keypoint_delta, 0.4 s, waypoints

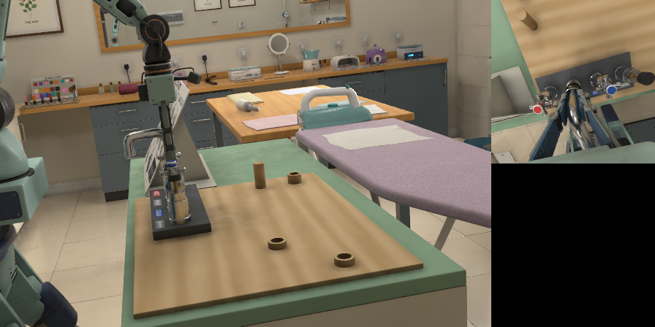R -206 287 1332, 1 100 0, 16 0 -99, 21. Base. Camera 436, -2 24 97, 99 10 0

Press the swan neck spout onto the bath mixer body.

R498513499501499491498499508
